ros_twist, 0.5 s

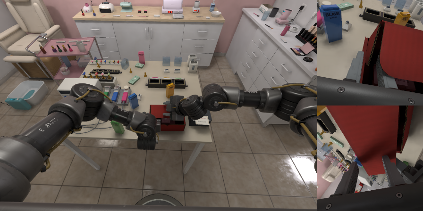R 556 -27 186, 50 49 -71, -82 1 -57, 45. L 562 53 116, 91 -1 -40, -1 -100 1, 25. Base. Camera 125 1 742, 63 1 -78, 2 -100 0

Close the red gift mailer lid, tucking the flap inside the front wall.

right_twist: {linear: {x: 0.000, y: 0.000, z: 0.000}, angular: {x: 0.00, y: 0.00, z: 0.00}}
right_gripper: {position: 0.046}
left_twist: {linear: {x: -0.037, y: 0.004, z: 0.018}, angular: {x: 0.00, y: 0.02, z: 0.00}}
left_gripper: {position: 0.025}
cmd_vel: {linear: {x: 0.000, y: 0.000}, angular: {z: 0.000}}
